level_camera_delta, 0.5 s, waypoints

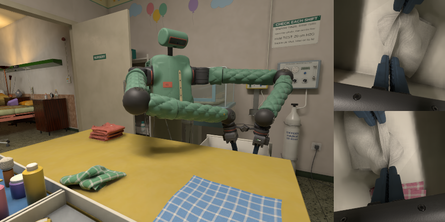R 369 379 874, 22 97 -12, -50 0 -87, 2. L 447 378 830, -13 99 8, 50 0 87, 4. Base. Camera 1143, 0 16 99, 100 2 0

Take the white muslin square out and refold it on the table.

R500500500500500500498 L500500500500500500515 B500500500
